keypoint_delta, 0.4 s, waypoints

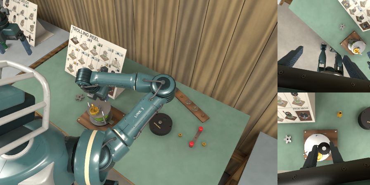R -193 789 642, 15 94 31, 91 -1 -41, 32. L -536 575 724, 0 100 -1, 99 0 -11, 110. Base. Camera 990, -2 77 64, 100 3 0

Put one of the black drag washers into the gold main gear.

R447510483510499494491500500 L500500500 B500500500
